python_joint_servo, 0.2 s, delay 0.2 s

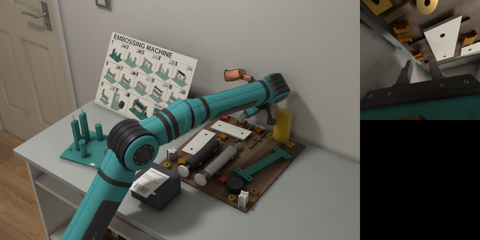R joints 38 32 65 35 86 -98, 846 -450 51, 32 48 -82, -83 56 0, 38. Base. Camera -660 -690 1117, 77 26 -58, 29 -96 -3
arm.servo_j([0.662, 0.553, 1.140, 0.611, 1.506, -1.705])
arm.gripper.move(0.038)
base.move(0.000, 0.000, 0.000)

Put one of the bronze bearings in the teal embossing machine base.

arm.servo_j([0.661, 0.560, 1.167, 0.612, 1.484, -1.730])
